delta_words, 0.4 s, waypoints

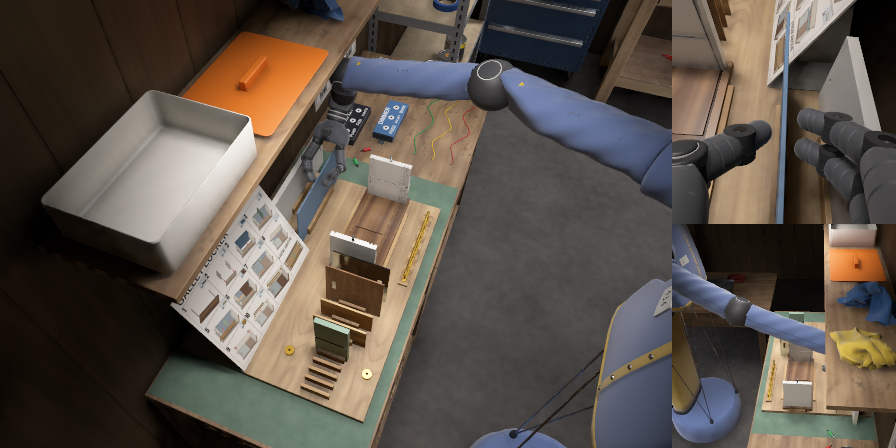R -60 1156 1067, -29 71 -65, -92 -3 38, 22, tips 0 -23 176, 15 21 178, -15 21 178. Base. Camera 1332, -1 79 61, 100 1 0

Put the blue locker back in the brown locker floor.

R ccw 1 close 15t500508500i500492500m500492500 B500500500
